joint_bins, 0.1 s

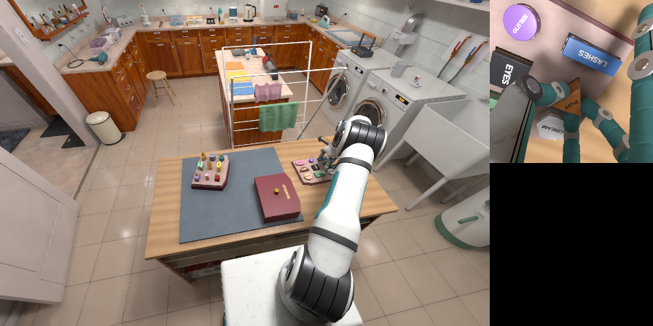R joints 38 61 64 0 53 78, 606 -421 42, 3 -2 -100, -44 -90 1, 18, tips 0 -17 146, 96 -31 142, 10 13 147, -10 15 146, -90 -30 144. Torso joints 756. Base. Camera 19 170 840, 64 -12 -76, -19 -98 0

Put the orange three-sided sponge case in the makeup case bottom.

128 127 130 128 126 128 5 128 128 128 128 128 128 128 128 128 128 128 128 128 128 128 128 128 128 128
